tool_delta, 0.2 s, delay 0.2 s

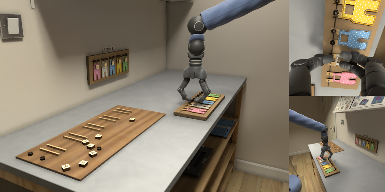R 242 383 1221, 1 100 0, 91 -1 -41, 17, tips 0 -21 161, 15 18 160, -15 18 160. Base. Camera 418, 0 28 96, 100 -1 0

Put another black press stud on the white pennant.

R454482479500500500498t500501498i500500500m500500500 B500500500
